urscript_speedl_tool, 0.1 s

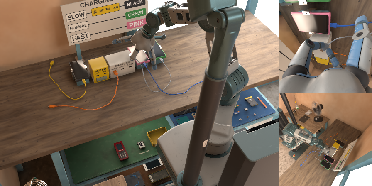R -21 1013 1167, -37 92 16, -39 0 -92, 12, tips 0 -15 157, 111 0 148, 0 15 157, -112 0 148. Base. Camera 1123, 0 74 68, 100 0 0

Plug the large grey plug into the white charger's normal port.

speedl(in_tool([-0.001, 0.001, 0.023, -0.09, 0.00, 0.03]), a=5)
rq_move(255)
set_thumb([0.000, 0.000, 0.000])
set_index([0.000, 0.000, 0.000])
set_middle([0.000, 0.000, 0.000])
set_ring([-0.011, 0.000, -0.011])
set_base([0.000, 0.000, 0.00])
